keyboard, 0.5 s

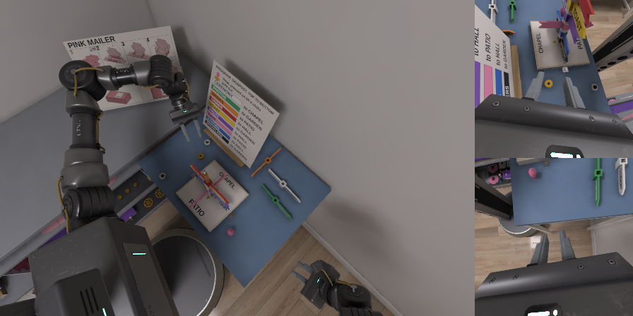R 211 807 -54, -39 87 32, 63 0 77, 22. L -160 805 426, 28 71 -65, -92 -1 -40, 39. Base. Camera 961, 2 92 38, 100 -2 0

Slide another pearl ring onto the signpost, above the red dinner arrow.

R> a1 w1 L> a1 B 0 0 15.5
